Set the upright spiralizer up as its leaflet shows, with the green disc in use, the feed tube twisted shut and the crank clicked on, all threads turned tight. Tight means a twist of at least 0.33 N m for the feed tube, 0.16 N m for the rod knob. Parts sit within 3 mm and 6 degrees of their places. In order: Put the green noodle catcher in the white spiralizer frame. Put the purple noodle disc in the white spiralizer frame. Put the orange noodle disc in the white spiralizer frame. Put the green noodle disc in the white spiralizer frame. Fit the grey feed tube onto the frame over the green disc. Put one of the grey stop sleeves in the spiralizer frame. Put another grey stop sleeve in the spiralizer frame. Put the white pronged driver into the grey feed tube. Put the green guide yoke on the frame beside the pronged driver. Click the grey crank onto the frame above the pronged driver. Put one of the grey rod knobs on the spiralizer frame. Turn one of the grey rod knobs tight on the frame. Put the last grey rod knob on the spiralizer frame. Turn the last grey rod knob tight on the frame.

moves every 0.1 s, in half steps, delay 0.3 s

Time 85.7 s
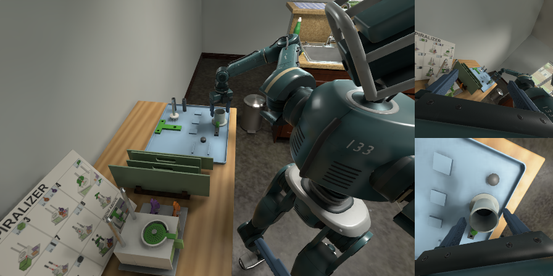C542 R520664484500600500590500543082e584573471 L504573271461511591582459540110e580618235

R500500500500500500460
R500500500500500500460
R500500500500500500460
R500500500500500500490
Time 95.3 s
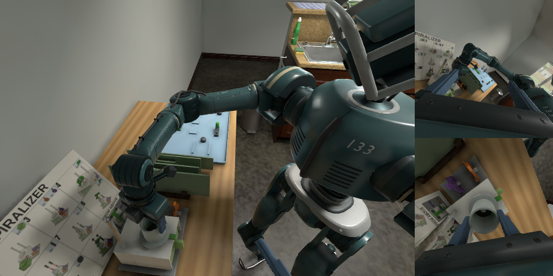C542 R463639318500600500586500450059e483592389 L504573271461510591582459540110e580618235

R495502503500558498500
R495502503501558498500e500500502
R493502504501552496500
R492502502499544496500
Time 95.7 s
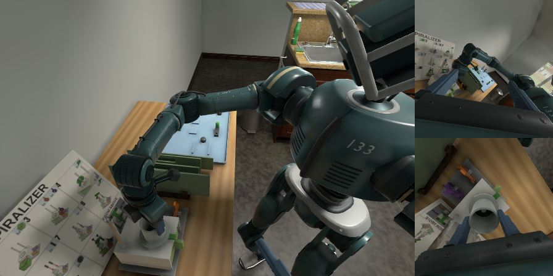C542 R463639318500600500569500428060e484593389 L505573271461510591582459540110e580618235

R493502504500536498500
R495502505500524498500
R495502505500518498500
hold
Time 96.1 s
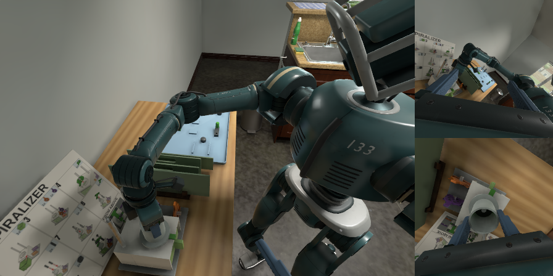C542 R463639318500600501548501412058e484593389 L504573271461510591582459540110e580618235

hold
R495502505500510498524
hold
hold
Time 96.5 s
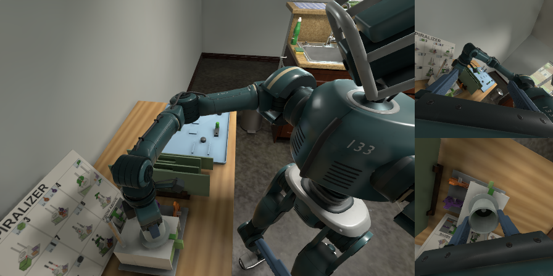C542 R463639318500600501545500411058e484593389 L504573271461510591582459540110e580618235

hold
hold
hold
hold
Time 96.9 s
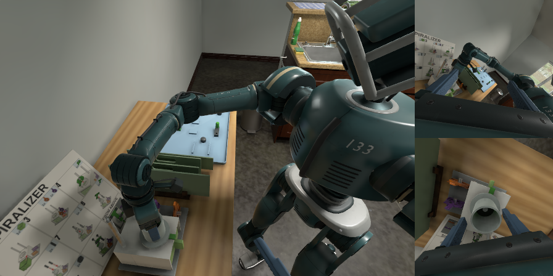C542 R462639319501600500542500409082e484593389 L504573271461511591582459540110e580618235

hold
R502478500500498502500
R506458507500494502500
R513450536503484503500
R520458573507472504500e495478563
R525480605507466504500e499486599
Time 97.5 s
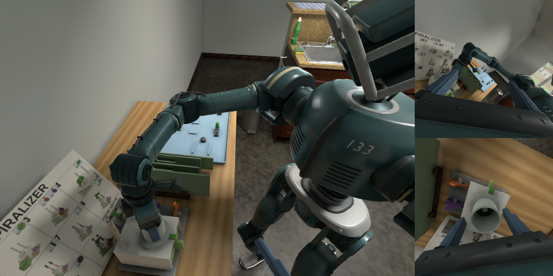C542 R463636319500600500543500409082e483591390 L504573271461510591582459540110e580618235

R528504625510464506460
R530516633512464505500
R532518632513464503500
R532520632513462501500
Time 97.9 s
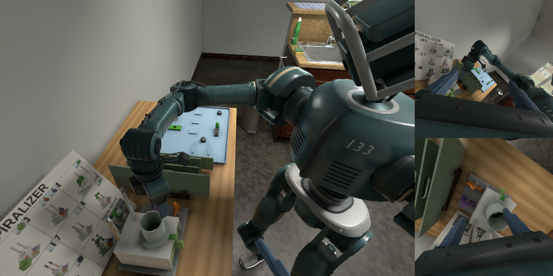C542 R467629335497600504559505420082e483589408 L504574271461510591582459540110e580618235

R532518632513462501500
R530518633513464503500
R528518633513464503500
R524518632515464501500
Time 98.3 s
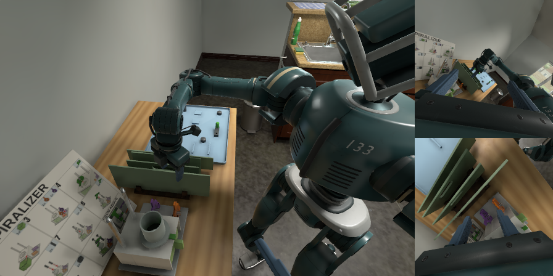C542 R474633363492599511579513440048e491590433 L504573271461510591582459540110e580618235

R520518633516464498500
R515518632514464499500
R511516633515464501500
R509516633516464500500
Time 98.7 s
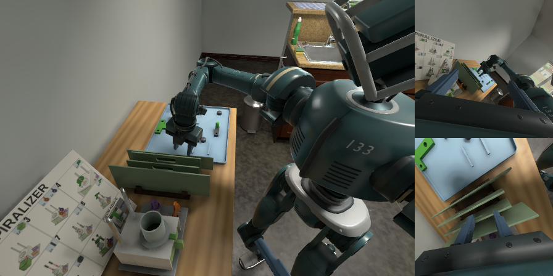C542 R480636391487598517591519464042e509587456 L504573271461510591582459540110e580618235

R507516632516464498500e622474553
R505516631516466498500e621476541
R501514631516466498500e611472525
R499514632518466496500e598472515
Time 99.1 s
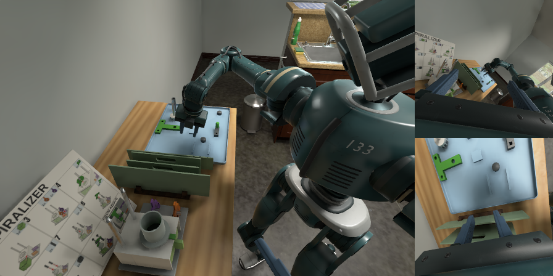C542 R482640420482596524598520491042e534581472 L504573271461510591582459540110e580618235

R499514632518466496500e586476506
R494514631518466498500e577476502
R493516633518466498500e557478497
R487514633518468496500e538484497
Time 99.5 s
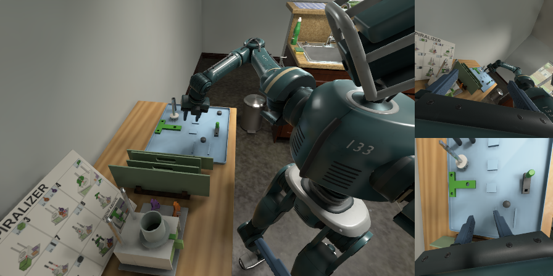C542 R483643448478593530597517518042e556576476 L504573271461510591582459540110e580618235

R482514630518470496500e520488497
R479514624516472496500e506494499
R476512615516476498500e494496499
R476510596514480499500e486502501
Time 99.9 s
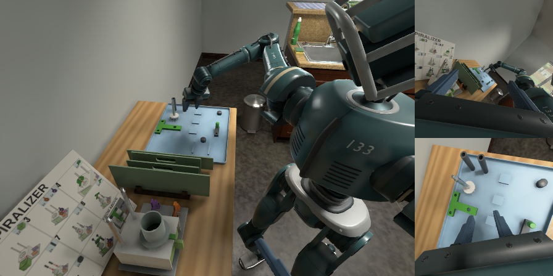C542 R482646477473590535590510542042e565572475 L504573271461510591582459540110e580618235

R477510577510484498500e484506502
R482506554506488499500
R488504534506492501500
R493502514
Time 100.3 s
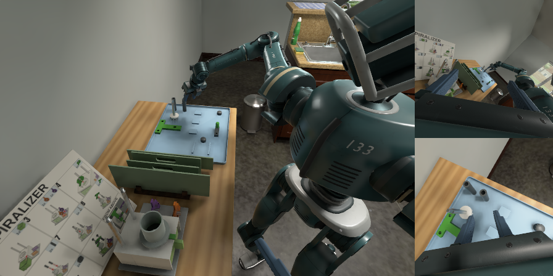C542 R478649501469587540582502558042e563572475 L504573271461510591582459540110e580618235

hold
hold
hold
R500500500
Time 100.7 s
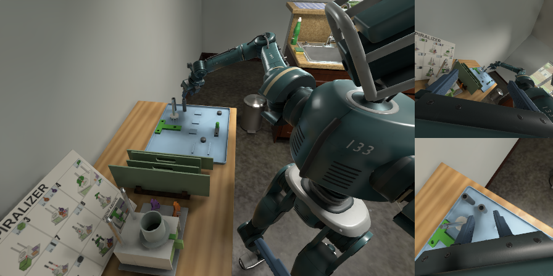C542 R476649507468585541579500562042e561573475 L504573271461510591582459540110e580618235

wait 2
R491518506
R482536512500500498500
R477550516
R478550518
R483540516
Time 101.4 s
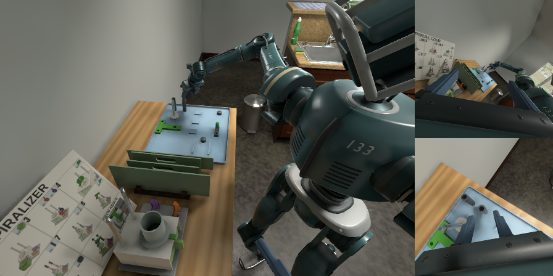C542 R474653508468585541579500562042e558574475 L504573271461510591582459540110e580618235

R489528513
R496516507
hold
hold
